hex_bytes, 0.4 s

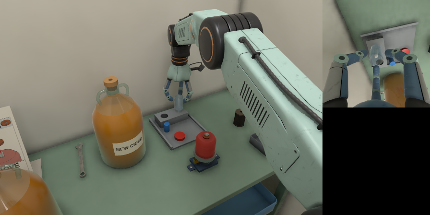R 54 506 777, -1 100 0, -26 0 -97, 47, tips 0 -31 147, 27 16 146, -27 15 147. Base. Camera 622, -2 58 81, 100 3 0

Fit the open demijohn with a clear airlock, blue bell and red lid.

805802984800800800AA5800800800800800800800800800800800800
